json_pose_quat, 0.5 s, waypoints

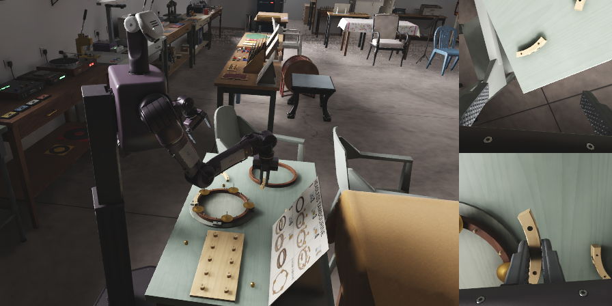R 556 -95 109, 1 0 -100, 86 -51 1, 13. L 399 320 194, 46 13 -88, -78 -41 -47, 110. Base. Camera -151 -1359 973, 35 82 -45, 93 -37 3
{"right": {"position": [0.556, -0.095, 0.109], "rotation": [0.004, 0.869, 0.495, 0.002], "gripper": 0.013}, "left": {"position": [0.399, 0.320, 0.194], "rotation": [0.183, -0.823, 0.513, -0.164], "gripper": 0.110}, "base": [0.000, 0.000, 0.000]}

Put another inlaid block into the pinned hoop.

{"right": {"position": [0.513, -0.068, 0.095], "rotation": [0.003, 0.685, 0.729, -0.001], "gripper": 0.000}, "left": {"rotation": [0.184, -0.823, 0.513, -0.163]}}
